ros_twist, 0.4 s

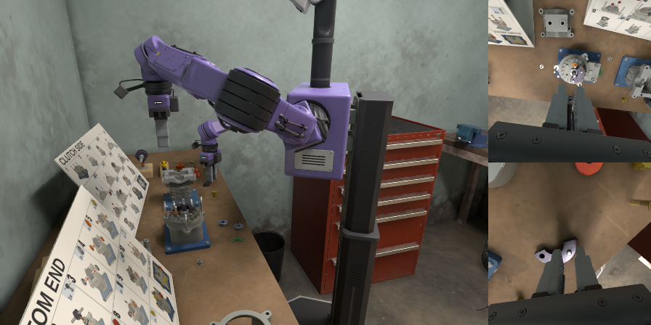R 485 -118 25, 0 0 -100, -18 -98 0, 20. L 420 330 318, 0 0 -100, 48 -88 0, 13. Base. Camera 1 1001 534, 27 -90 -34, -96 -28 -1

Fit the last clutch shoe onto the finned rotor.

right_twist: {linear: {x: 0.000, y: -0.002, z: -0.001}, angular: {x: 0.00, y: 0.00, z: 0.00}}
right_gripper: {position: 0.000}
left_twist: {linear: {x: 0.000, y: 0.000, z: 0.000}, angular: {x: 0.00, y: 0.00, z: 0.00}}
left_gripper: {position: 0.013}
cmd_vel: {linear: {x: 0.000, y: 0.000}, angular: {z: 0.000}}
